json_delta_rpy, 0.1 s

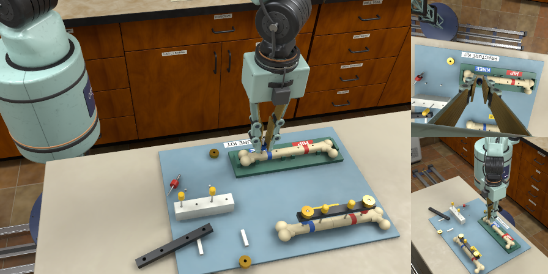R 596 -437 85, 0 0 -100, 100 1 0, 17. Base. Camera 330 -1070 775, 13 69 -71, 98 -18 1

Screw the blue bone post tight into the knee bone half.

{"arm": {"position": {"x": 0.0, "y": -0.7, "z": -0.3}, "rotation": {"roll": 0.0, "pitch": 0.0, "yaw": -8.8}, "grip": 0.05}}
